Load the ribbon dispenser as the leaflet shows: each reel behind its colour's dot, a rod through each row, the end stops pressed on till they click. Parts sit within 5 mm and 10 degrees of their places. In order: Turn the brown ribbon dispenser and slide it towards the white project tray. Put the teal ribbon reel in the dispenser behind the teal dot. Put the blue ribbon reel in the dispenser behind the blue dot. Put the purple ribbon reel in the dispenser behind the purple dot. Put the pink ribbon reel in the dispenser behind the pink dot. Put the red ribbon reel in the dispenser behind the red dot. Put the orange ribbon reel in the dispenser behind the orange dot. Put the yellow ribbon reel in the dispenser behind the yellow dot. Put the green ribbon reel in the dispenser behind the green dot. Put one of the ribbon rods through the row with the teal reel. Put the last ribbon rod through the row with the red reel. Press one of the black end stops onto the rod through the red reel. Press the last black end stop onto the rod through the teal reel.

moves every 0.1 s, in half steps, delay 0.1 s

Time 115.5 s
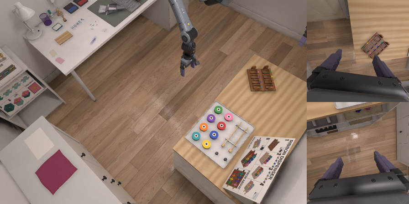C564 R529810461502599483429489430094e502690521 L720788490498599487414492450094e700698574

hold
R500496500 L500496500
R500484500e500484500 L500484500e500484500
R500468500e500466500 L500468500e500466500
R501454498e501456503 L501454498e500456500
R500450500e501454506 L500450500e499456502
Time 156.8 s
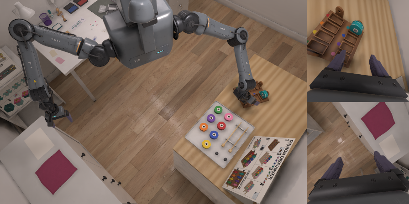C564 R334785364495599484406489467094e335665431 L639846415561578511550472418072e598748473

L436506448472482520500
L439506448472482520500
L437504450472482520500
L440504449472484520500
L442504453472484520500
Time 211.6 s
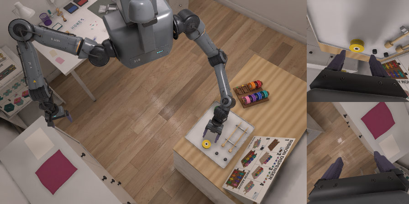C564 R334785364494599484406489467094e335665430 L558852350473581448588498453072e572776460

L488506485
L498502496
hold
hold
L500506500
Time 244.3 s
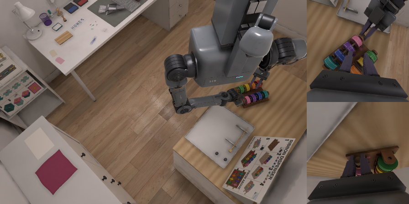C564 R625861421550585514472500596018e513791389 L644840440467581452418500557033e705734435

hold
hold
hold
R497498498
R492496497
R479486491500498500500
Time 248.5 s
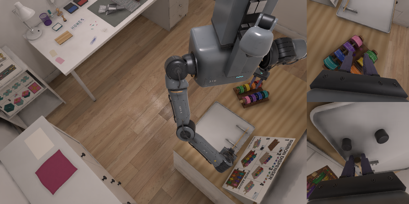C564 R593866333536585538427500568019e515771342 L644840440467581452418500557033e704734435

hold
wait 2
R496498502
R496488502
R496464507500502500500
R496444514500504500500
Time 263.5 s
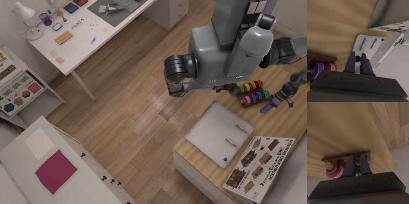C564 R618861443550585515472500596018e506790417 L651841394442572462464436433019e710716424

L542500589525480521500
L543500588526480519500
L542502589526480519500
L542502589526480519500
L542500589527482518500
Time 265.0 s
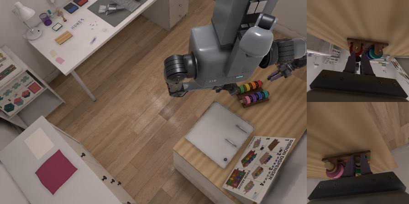C564 R618861443550585515472500596018e506790417 L680850460425561477527497404019e699739445

L500516500
hold
hold
hold
hold
hold
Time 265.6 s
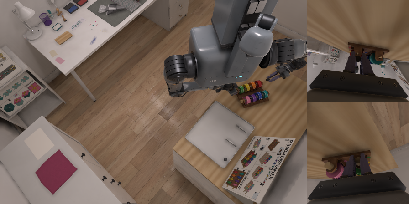C564 R618861443550586515472500596018e506790417 L680855461424561478528500404019e696743446

L498508499
L494518498
R504500501 L486526496
L484528495
L481518492
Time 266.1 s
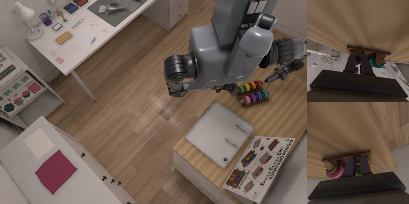C564 R618861443550586515472500596018e506790417 L678859460424561478528500404019e694746447

R506500502 L478506493
L480500494
L482500495
R504500501 L488500497
L488500497
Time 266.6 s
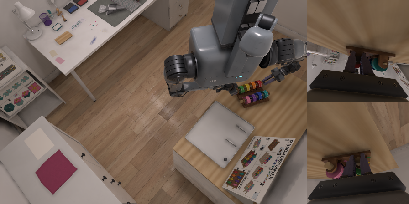C564 R619861443550586515472500596018e506790417 L673861459425562478528500404019e695746444

L488500497
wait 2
R504498501 L492502497
R503498499 L497502498
R500498500 L500500500
R498500499 L503500502
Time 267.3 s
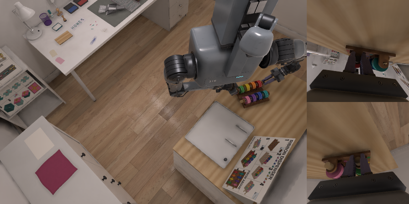C564 R619861443549586515472500596018e506790417 L673860459424562478528500404019e695746444

hold
L504500501
hold
hold
R497500498500500500520 L504500501500500500514
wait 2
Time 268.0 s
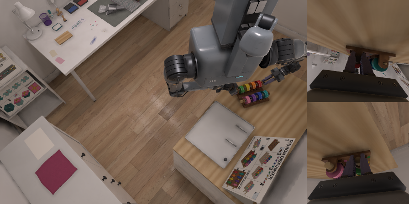C564 R619861443550585515472500596018e506790417 L673861459424561478528500404019e695747445

hold
hold
hold
R497500501 L500498500
R491500499 L500492500
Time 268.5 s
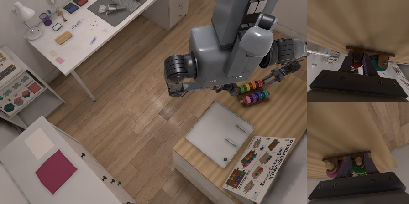C564 R618861443550585515472500596038e506790417 L674861459424561478528500404033e695747445

R479500491 L502476501498500496500
R464500481 L504454501494502494500
R463500469 L506438494491504492500
R474500452e469502475 L500430481486504488500
R494498439 L490440460484506485500
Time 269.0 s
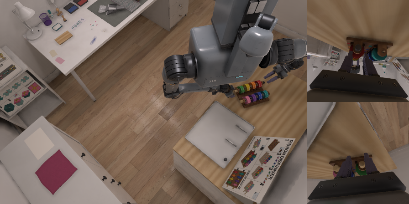C564 R611860437550585515472500596038e498790415 L674849458427564476526493404033e701737441

R509498432 L477464433483508479500
R516498436 L466484413480508475500
R521498442 L459494406480510475500
R526500457 L459500402481512474500
R527500477499500502500 L460500397483512472500
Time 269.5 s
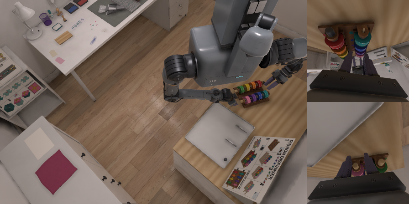C564 R614860420550585515472500596038e498791410 L666842437441574469514472405033e709720430

R520500491 L459500399485512471500
R513498499 L460500400487514472500
R504500501 L460502400490514472500
L460502400490514472500
L461500398491516470500
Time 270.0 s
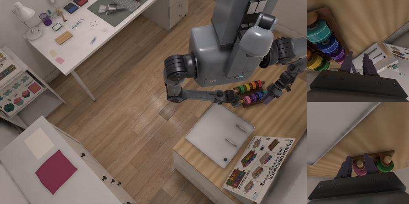C564 R618860419549586514472500596038e503791409 L655843409459584465492459409033e711714425

L461500398491518470500
L463500399493518471500
L462502401495518471500
L454502406495518471500
L443502412494518470500e482584484
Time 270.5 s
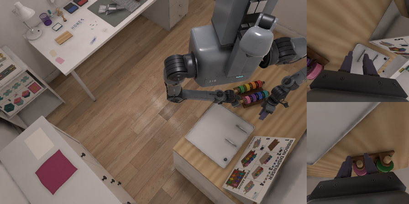C564 R618860419549586514472500596038e503791409 L644843381478591465465459416033e710722424

L435506420494520470500
L429508422494522470500
L426508430494520472500
L428508434494518472500
L432508436491518473500
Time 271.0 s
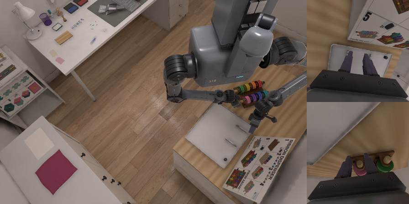C564 R618860419549586514472500596038e503792409 L625845359496592462439467428033e701749418

L434508440492518476500
L436508441492518476500
L435508438490518475500
L432508436489518473500
L428508431489518473500
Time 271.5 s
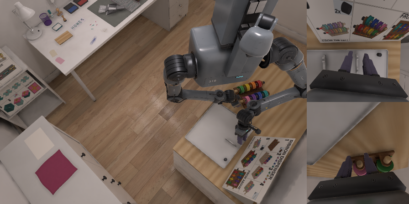C564 R618860419549586514472500596038e503792409 L607847342511588454421480443033e683769396

L426512430490518472500
L425518432491516473500
L430520440494512477500
L444522454499508483500
L463520469499506490500
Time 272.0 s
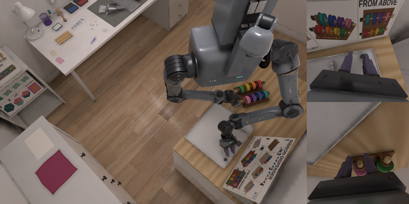C564 R618860419549586514472500596038e503792409 L587851324524579444410497456033e656774369

L479512484501504496500
L493504493
L498502499
hold
hold
hold
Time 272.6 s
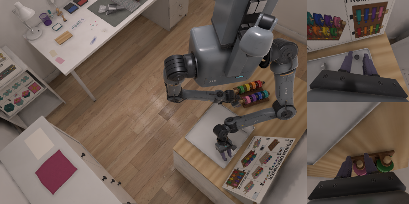C564 R618860419549586514472500596038e503792409 L583854320526579444409500458033e649776369

hold
R506500502 L501504498
R514500504 L501512496
R522500507 L503528492
R524500506501500498462 L504538491
R520500506 L505540492
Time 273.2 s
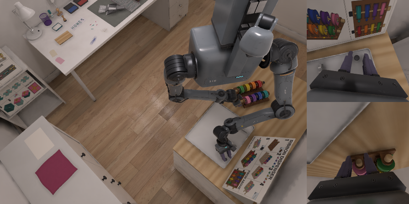C564 R622860420549586515472500596038e506792409 L583858319526579444409500458033e648778370

R512500503 L503534492500500500467
L499522497
L499510497
L501504498
hold
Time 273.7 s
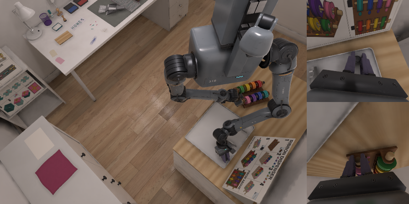C564 R624860421550585515472500596018e509791409 L584865318526579444409500458019e645780373

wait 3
L502500501
L502494501500498500500
L500476500499498502500
L500458500498498506500
L509444508500496512500
L520438518499492516500
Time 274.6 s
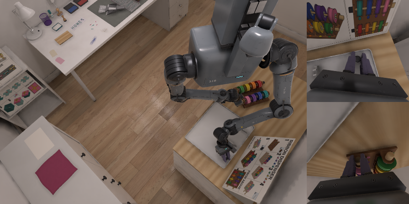C564 R624860420550585515472500596018e509791409 L584860318525579444410498457019e648778371

L536448533497490522500
L552462548499488528500
L567478563501486532500e595478560
L572488569500484533500e598476581
L576492574501484534500e599466593
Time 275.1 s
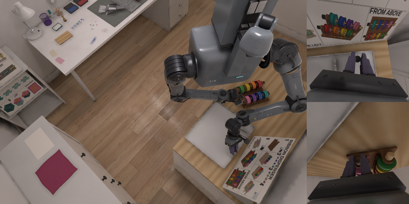C564 R624860420550585515472500596018e509791409 L595847328511583445417477448019e669772379

L579492573501484534500
L579494573504484534500
L578494575506484535500
L576492574506484535500
L576492574507484533500
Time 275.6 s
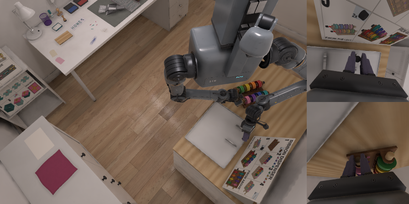C564 R624860420550585515472500596018e509792409 L616845349492585448438455436019e695757404

L576492574510484533500
L578492575511486534500
L577492576511486534500
L574494577512484532500
L570496579514484530500
